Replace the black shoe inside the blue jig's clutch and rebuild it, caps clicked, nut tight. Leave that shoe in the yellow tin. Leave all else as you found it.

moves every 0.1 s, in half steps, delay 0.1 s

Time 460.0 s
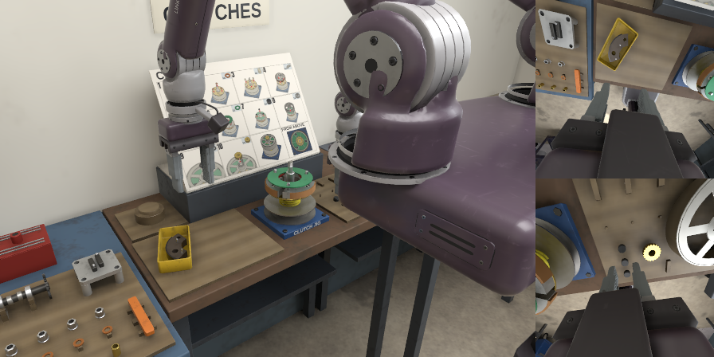C527 R546621472500600500581500558028e562498454 L463587416500600499581501558052e491472389

hold
R502508499
R502518499
R502530499
R502536499
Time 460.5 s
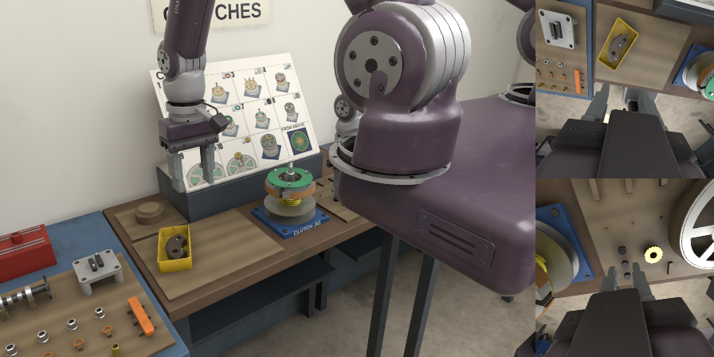C527 R546625472500600500581500558028e561502455 L463587416500600499581501558052e491472389

R502530499
R502518499
R502508499
hold
hold
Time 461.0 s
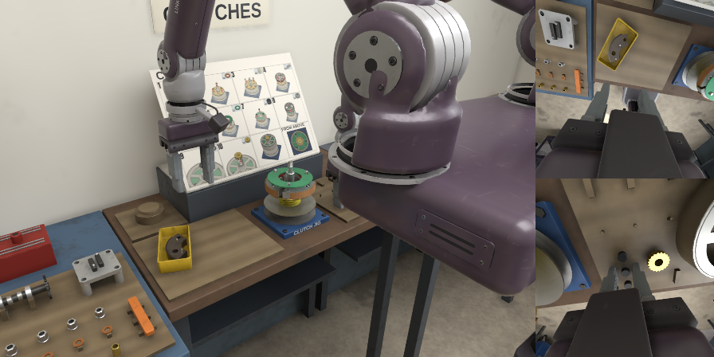C527 R546630472500600500581500558028e560506456 L463587416500600499581501558052e491472389

R502498499501502502472
hold
R503498500500500500500
hold
hold
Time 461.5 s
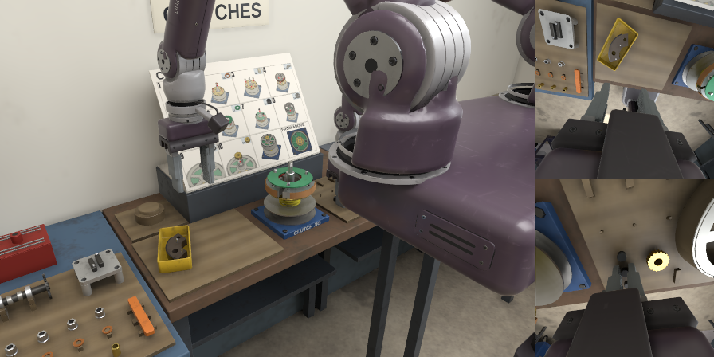C527 R546630472500600501582500558014e561506456 L463587416500600499581501558052e491472389

hold
R500486497
R499472498
R494456495
R487440490
R474424482
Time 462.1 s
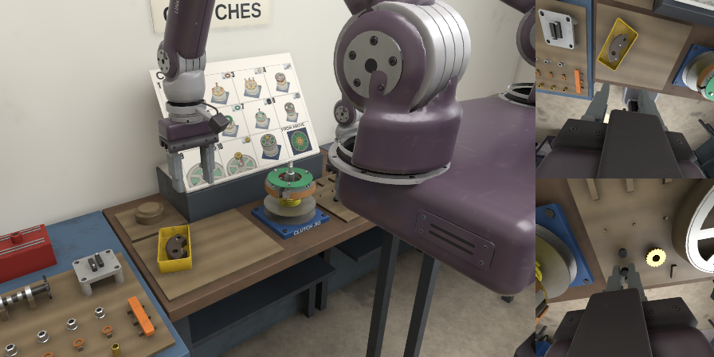C527 R545625471500600501582500558014e561502455 L463587416500600499581501558052e491472389

R464416475
R457414472
R452420469
R441434462
R434452455
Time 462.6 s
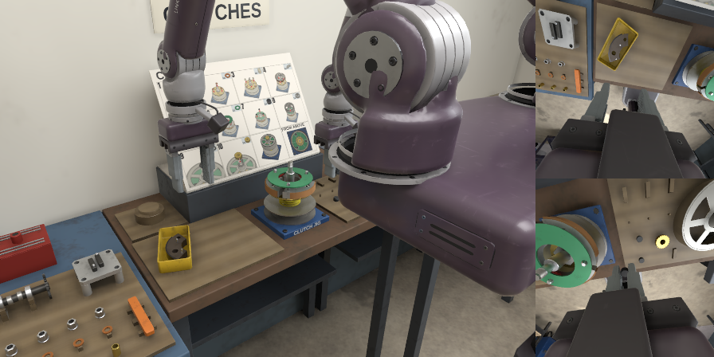C527 R535604465500600501582500558014e559484445 L463587416500600499581501558052e491472389

R424466449
R419476448
R427486452
R440492460
R458506471
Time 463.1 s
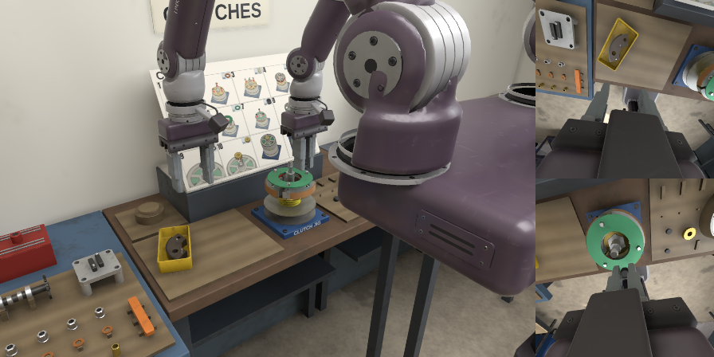C527 R516595453500600501582499558014e552481434 L463587416500600499581501558052e491472389

R474518482
R488524491
R496522495
R502512499
hold
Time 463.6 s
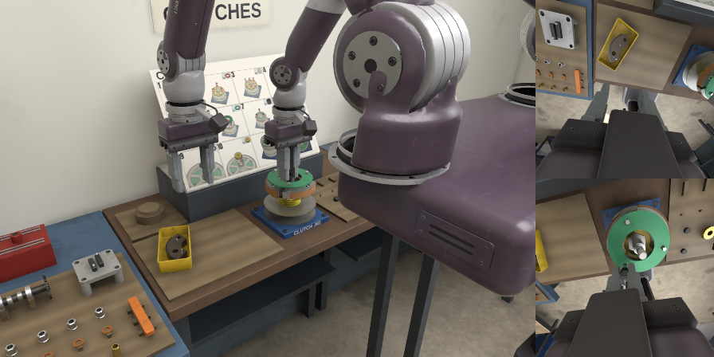C527 R508600449500600500582500558014e547487431 L463587416500600499581501558052e491472389

hold
hold
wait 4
R503500500
R501508502
R503514500
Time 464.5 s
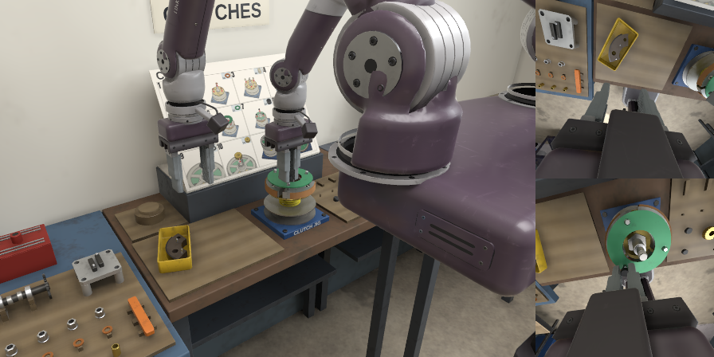C527 R509600449500600500582500558014e547487431 L463587416500600499581501558052e491472389

R503520500
R502522499
R502520499
R502524499
R502526499
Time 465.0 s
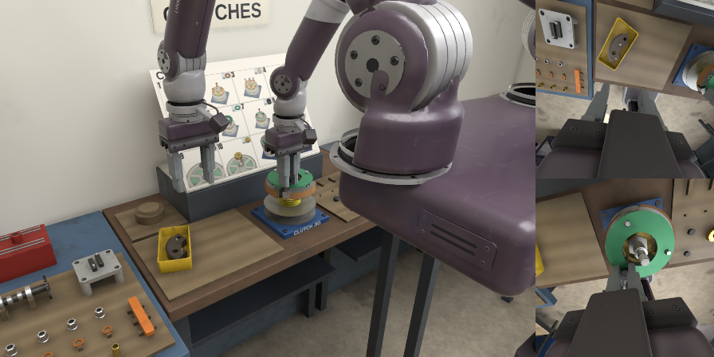C527 R509603449500600501582500558014e546490432 L463587415499600499581501558052e491472389

hold
R504512499
R504504499
R504498499
R503492498
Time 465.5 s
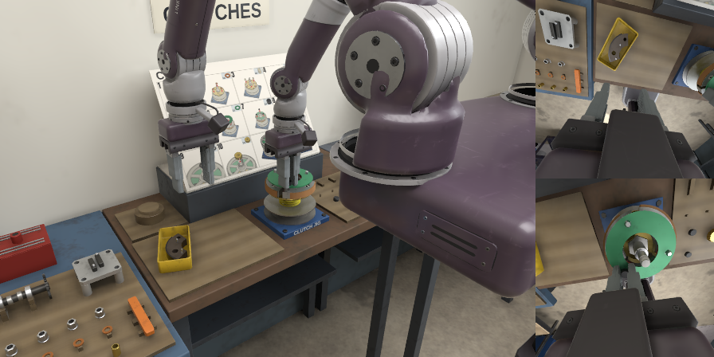C527 R509604449500600500582500558014e546490432 L463587416500600499581501558052e491472389

R503490498
hold
hold
hold
hold
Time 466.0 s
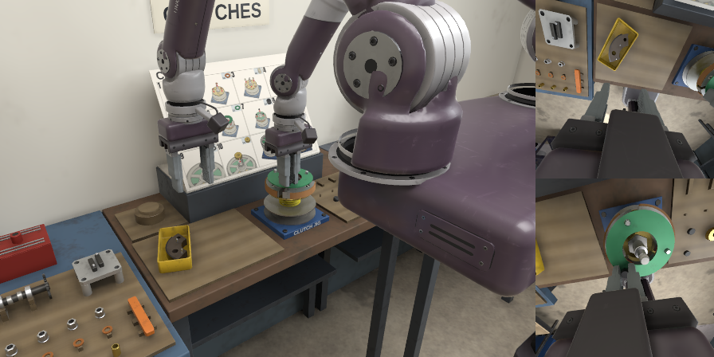C527 R509603449500600500582500558014e546489432 L463587416500600499581501558052e491472389

R501502502
R503506500
hold
hold
hold
R502498499500500500510
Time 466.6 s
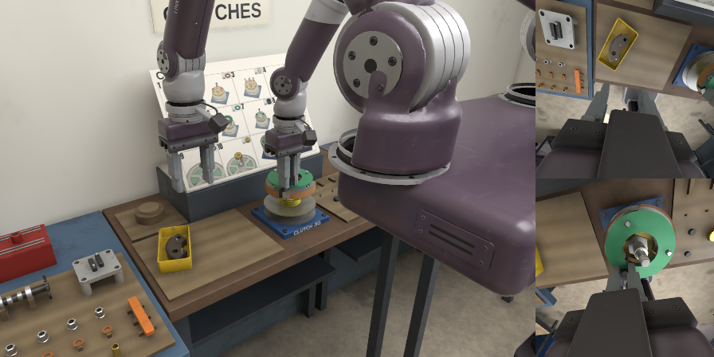C527 R509604449500600500582500558014e546490432 L463587416500600499581501558052e491472389

R502498499500500500508
hold
hold
R503494500
R503486500
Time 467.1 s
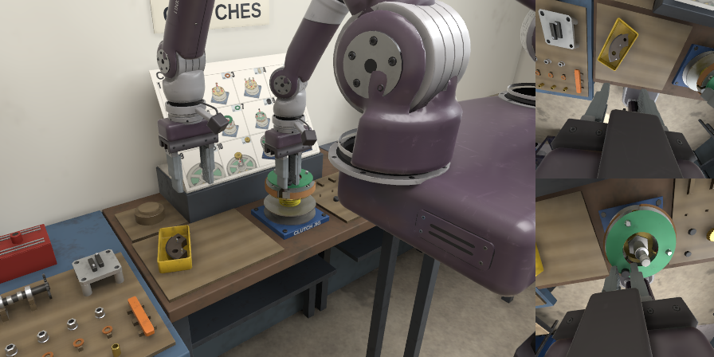C527 R509604449500600500582500558022e546490432 L463587416500600499581501558052e491472389

R503482500
R502482499
R502486499
hold
R504496499
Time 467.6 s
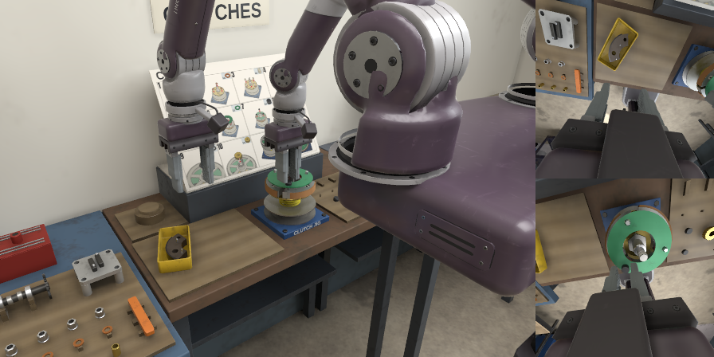C527 R508600449500600500582500558022e547487431 L463587416500600499581501558052e491472389

R504498499500500500478
hold
hold
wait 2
R502504499
R502510499
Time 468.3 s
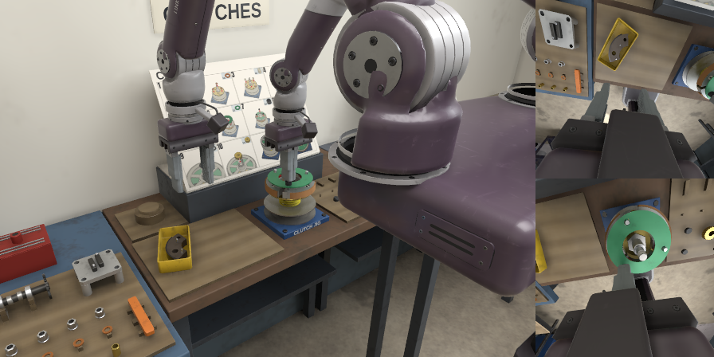C527 R509600449500600500582500558000e547487431 L463587416500600499581501558052e491472389

R503516500
R503518500
R503524500
R504528499
hold
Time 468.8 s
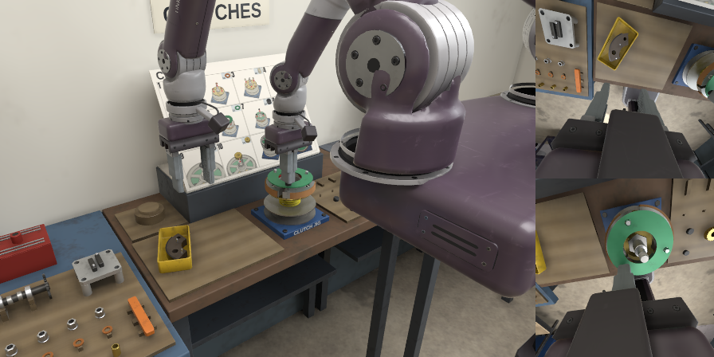C527 R509601449500600501582500558000e546489432 L463587415499600499581501558052e491472389

hold
R503516500
R504506499
R503498500
R503490500500500500524
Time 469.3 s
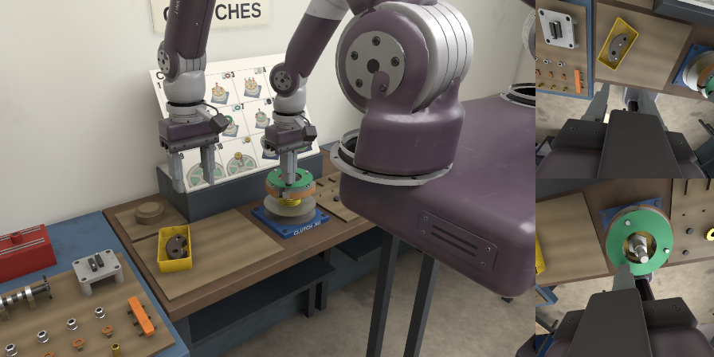C527 R509601449500600500582500558000e546488432 L463587416500600499581501558052e491472389

R503488500
hold
hold
R502500499
R502506499
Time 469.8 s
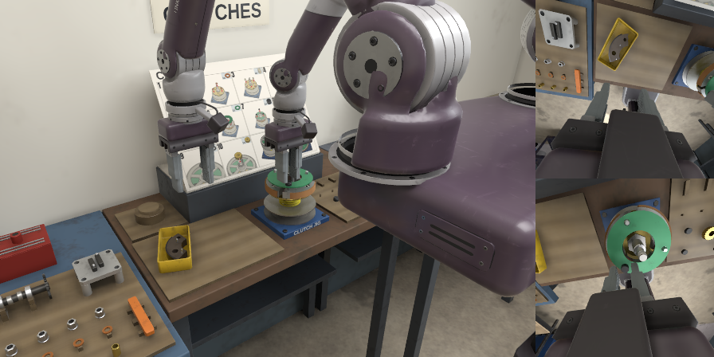C527 R509600449500600500582500558024e547487431 L463587416500600499581501558052e491472389

R502510499
R503512500
R503510500
R504506499
hold
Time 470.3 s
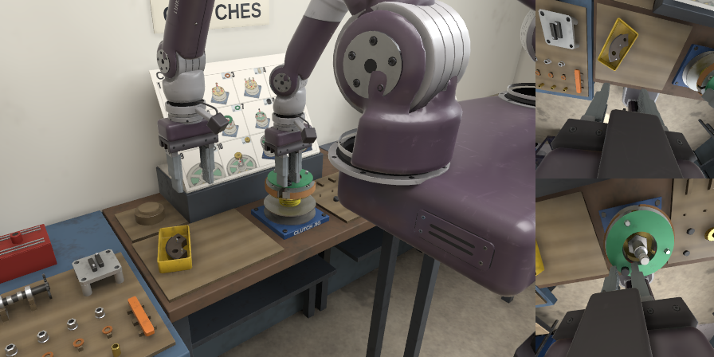C527 R509603449500600500582500558024e546490432 L463587416500600499581501558052e491472389

hold
R502498499501500502476
hold
hold
hold
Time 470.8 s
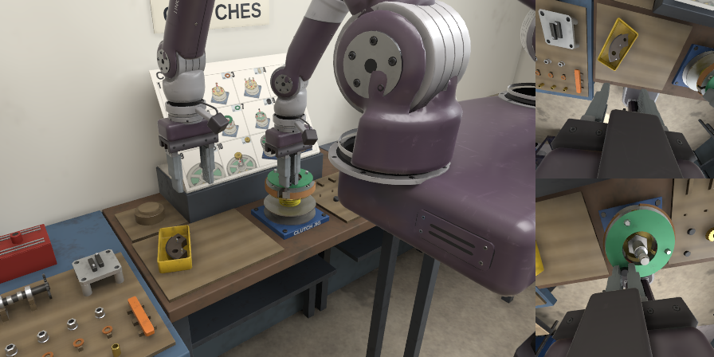C527 R509603449500600501582500558014e546489432 L463587416500600499581501558052e491472389

hold
R502496499
R502492499
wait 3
R502494499500500500514
R502498499
hold
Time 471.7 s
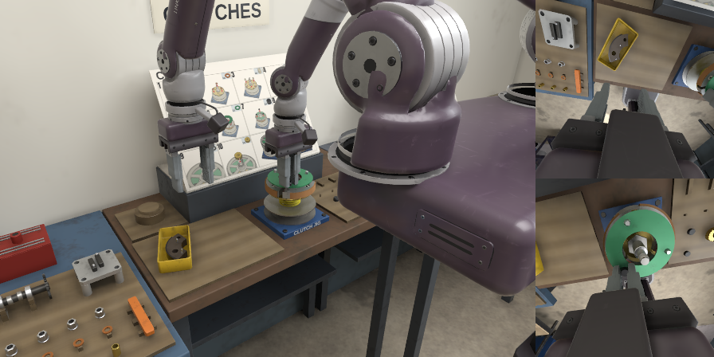C527 R509603449500600501582500558014e546489431 L463587416500600499581501558052e491472389

hold
R503490500
R504476502
R508460504
R513450508
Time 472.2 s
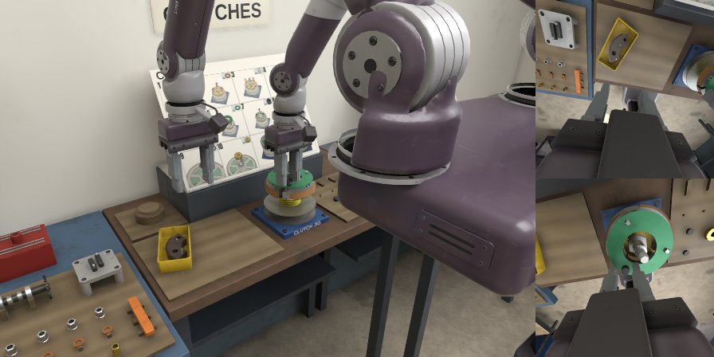C527 R509601449500600501582500558028e547488431 L463587416500600499581501558052e491472389

R524456519
R538468531
R556486548
R567502560
R572518563
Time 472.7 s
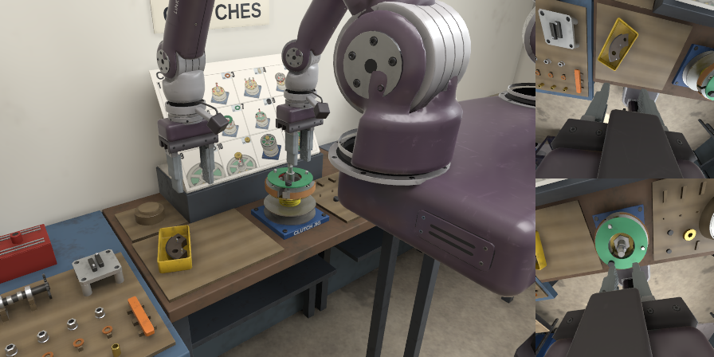C527 R516592456500600501582500558028e553479435 L463587415500600499581501558052e491472389

R573532560500500500500
R565550554
R558564547
R547576540
R538582531
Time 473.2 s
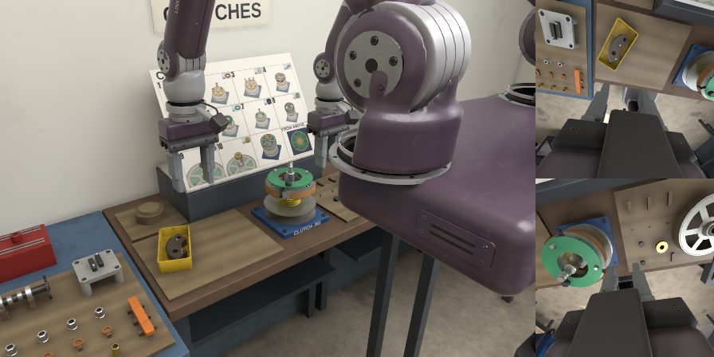C527 R534602471499600500582500558028e560485448 L463587416500600499581501558052e491472389

R531574524
R523560518
R516542511
R512526506
R507510502
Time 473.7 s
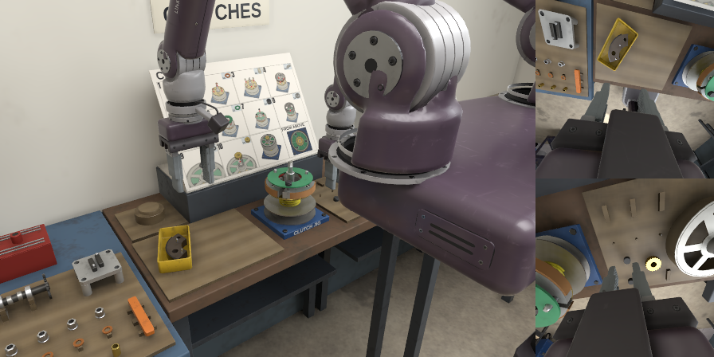C527 R541620477500600500582500558028e561499456 L463587416500600499581501558052e491472389

hold
hold
hold
R502508499500498500500
R503518500
R503528500
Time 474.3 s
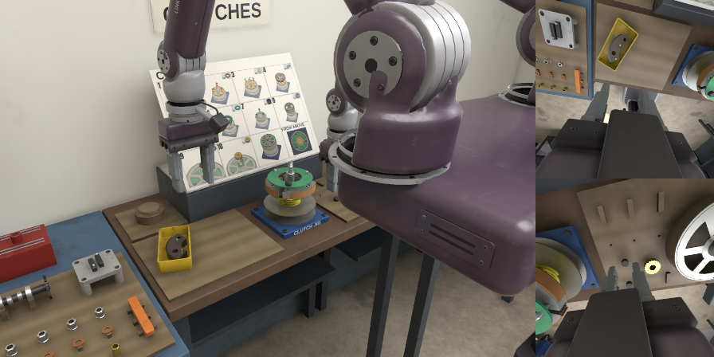C527 R542622478500600501581500558028e561501456 L463587416500600499581501558052e491472389

R503534498
R503530498
R503520498
hold
R502500499
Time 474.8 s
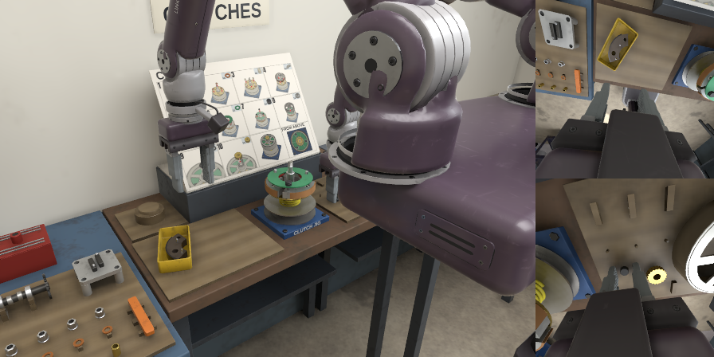C527 R542630478500600500581500558028e560508457 L463587416500600499581501558052e491472389

R502498499500500500472
hold
hold
hold
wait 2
R500486500
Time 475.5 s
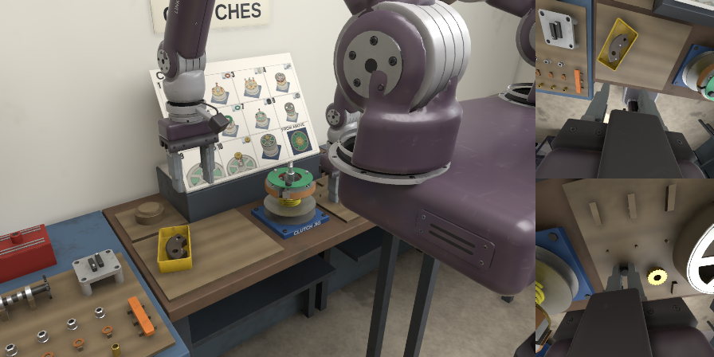C527 R542630478500600500581500558014e560509457 L463587416500600499581501558052e491472389

R500472500
R496454498
R491442494
R478428491
R464420489
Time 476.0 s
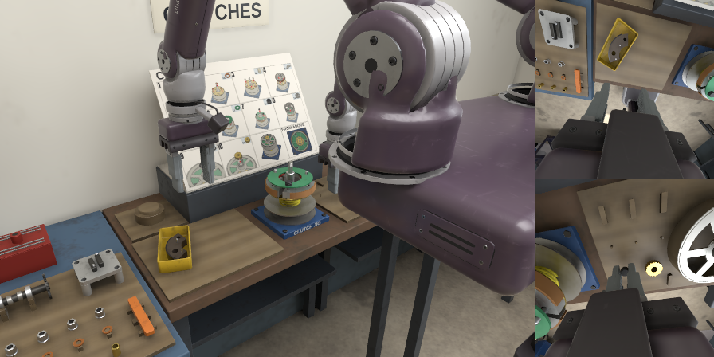C527 R540619477500600501581500558014e561497454 L463587416500600499581501558052e491472389

R452414486
R442414483
R429422478
R419434475
R416450475
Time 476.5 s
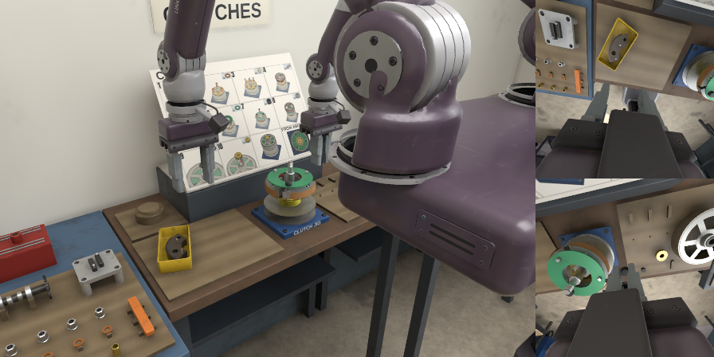C527 R527599474500600501581500558014e558486447 L463587416500600499581501558052e491472389

R418464474
R422484476
R430504480
R451524484
R472534489
